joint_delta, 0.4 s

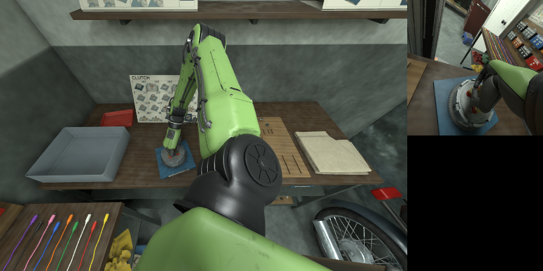R joints -62 122 98 37 41, 354 -342 95, 0 0 -100, -2 100 0, 0, tips 17 35 107, 19 55 108, 7 44 70, -10 42 62. Torso joints 795. Base. Head -66 52. Camera 80 -68 693, 25 -56 -79, -91 -41 0

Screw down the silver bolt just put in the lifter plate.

R499499499500499504t501498499i499504500m500500499r500500500 B500500500
